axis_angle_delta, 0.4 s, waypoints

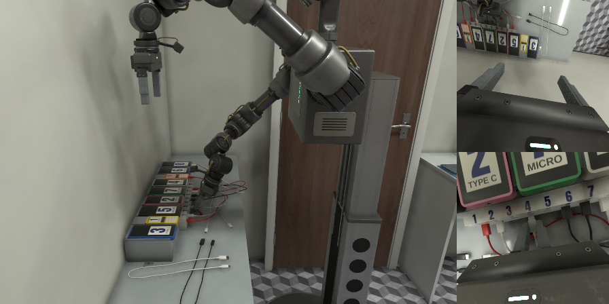R 500 -77 841, 50 3 -87, 7 -100 0, 15. L 571 183 1339, 0 0 -100, 0 100 0, 110. Base. Camera 299 1087 1502, 5 -94 -34, -100 -6 0

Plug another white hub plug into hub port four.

right position: 1.3 0.1 0.0; gripper: 0.0
left position: 0.0 0.0 0.0; rotation: -0.15 -0.99 -0.06 0.1
base: 0.0 0.0 0.0
